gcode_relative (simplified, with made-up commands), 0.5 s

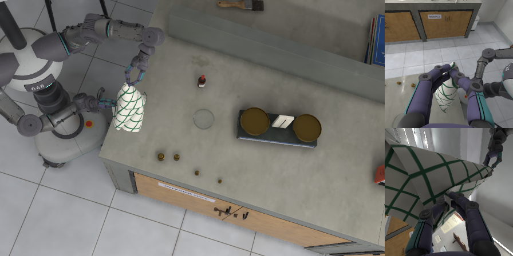R 305 213 1033, 58 60 55, -38 -40 84, 0, tips 0 -4 98, 8 5 98, -8 5 99. L 350 271 1275, 41 -70 -59, -86 -50 0, 0, tips 0 6 96, 8 -3 97, -8 -2 97. Camera 897 75 2622, -22 22 -95, 47 88 9

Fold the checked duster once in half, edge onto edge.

T1 G91 G1 X-5.2 Y-9.3 Z10.2 A0.0 B0.0 C0.0 S0.6
